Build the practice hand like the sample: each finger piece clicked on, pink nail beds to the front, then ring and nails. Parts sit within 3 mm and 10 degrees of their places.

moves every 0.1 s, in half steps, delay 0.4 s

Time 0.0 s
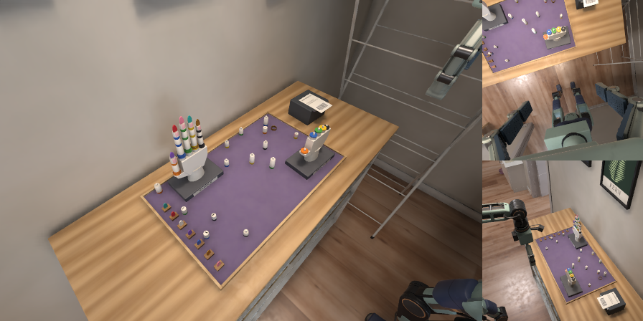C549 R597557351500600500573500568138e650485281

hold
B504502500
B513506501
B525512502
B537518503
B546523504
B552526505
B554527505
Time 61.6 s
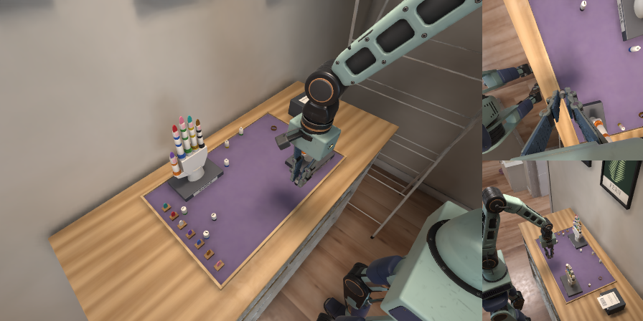C549 R543626351500600500433500575014e588490314

R546450582
R544452581
R542456587
R538466587502500499500
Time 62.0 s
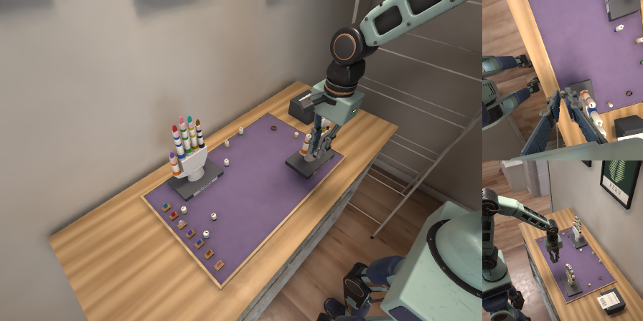C549 R556615366500600499433500575014e595488312

R532488586
R527510577
R516526552e487518539
R507528522
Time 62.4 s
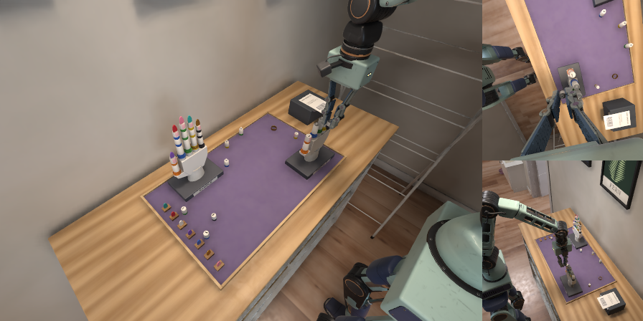C549 R566604385500600499433500575014e597489317

R499518503
hold
hold
hold
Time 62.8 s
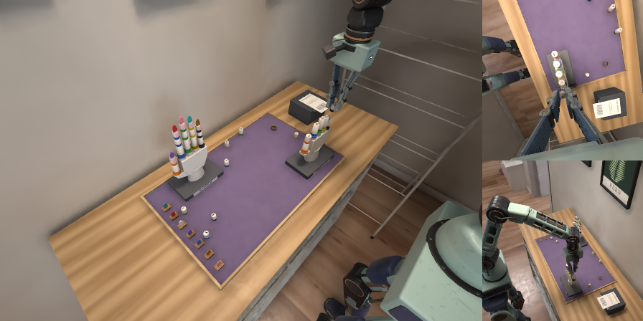C549 R572605401500600499433501575014e596493327

R500508500
R500516500
R498520501
R499518498
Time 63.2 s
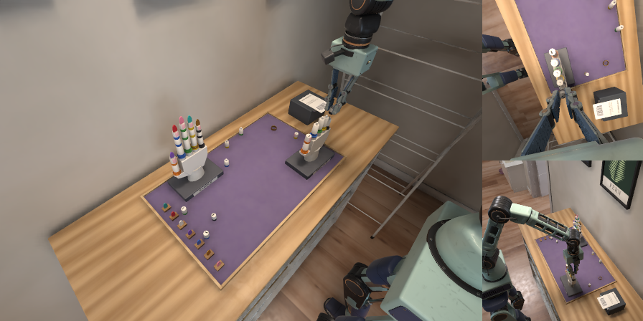C549 R572607401500600500433500575014e595494328

R499520498
R500522500
R500520500
R500524500
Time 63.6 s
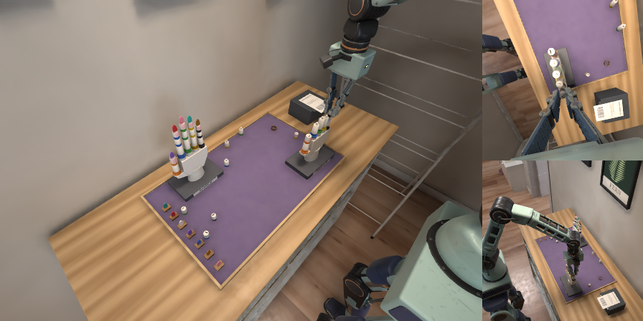C549 R572610401500600500433500575014e595495329

R498526501497500499500
R498528501
hold
R500528500
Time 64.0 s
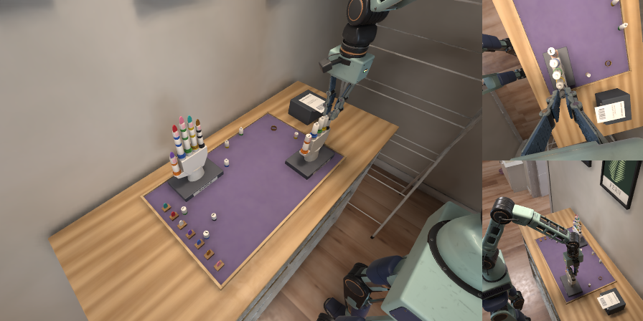C549 R572612401500600501433500575014e594495331

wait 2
R500518500
R500508500
R500500500
R500494500
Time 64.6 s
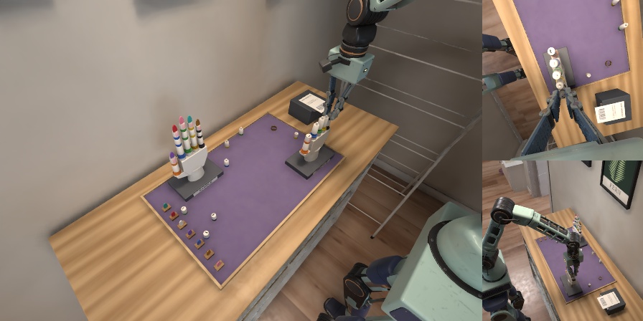C549 R572612401500600500433500575014e594495331

hold
hold
R500492500500500500514
hold
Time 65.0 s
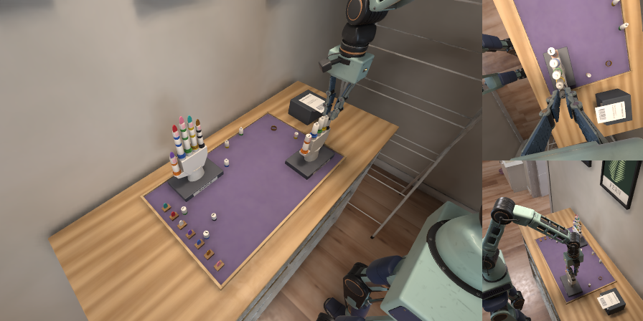C549 R572612401501600500433501575014e594495331

hold
hold
R500500500
R500484500
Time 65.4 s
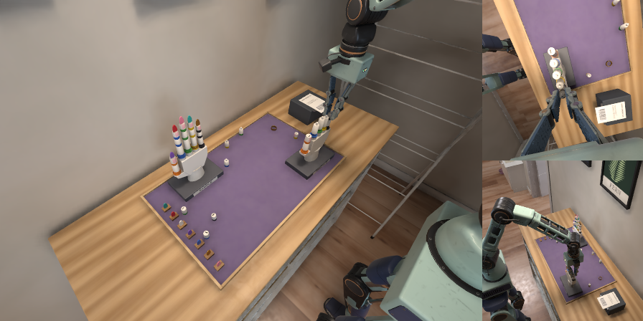C549 R572612401501600499433501575017e594495331

R497464499
R483450496
R464448494
R434468489
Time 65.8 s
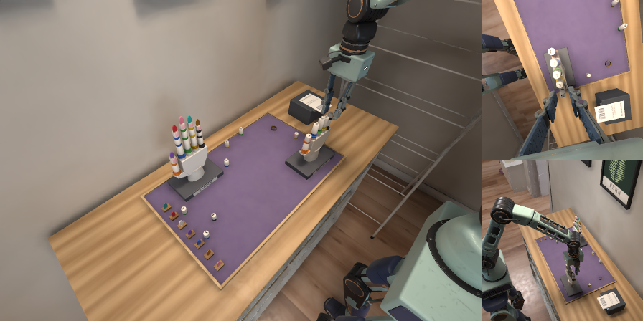C549 R572610401501600499433501575028e594495330

R409490486
R403516485500500500500
R411536485
R414548487
